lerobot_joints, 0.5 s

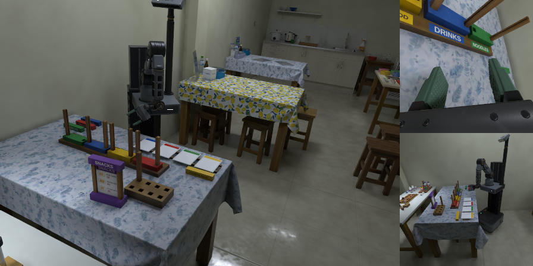R joints 1 37 138 -103 67 116, 382 -175 151, 22 -90 -37, -43 -43 79, 61. Torso joints 553. Base. Camera 2018 -390 839, -84 35 -42, 34 94 8
{"j1.pos": 1.0, "j2.pos": 37.4, "j3.pos": 137.9, "j4.pos": -102.6, "j5.pos": 67.2, "j6.pos": 116.3, "grip.pos": 64, "t1.pos": 553.0, "forward.pos": 0.0, "left.pos": 0.0, "turn_left.pos": 0.0}

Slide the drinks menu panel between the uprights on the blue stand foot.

{"j1.pos": -11.6, "j2.pos": 47.9, "j3.pos": 138.0, "j4.pos": -106.6, "j5.pos": 75.9, "j6.pos": 113.9, "grip.pos": 64, "t1.pos": 553.0, "forward.pos": 0.0, "left.pos": 0.0, "turn_left.pos": 0.0}
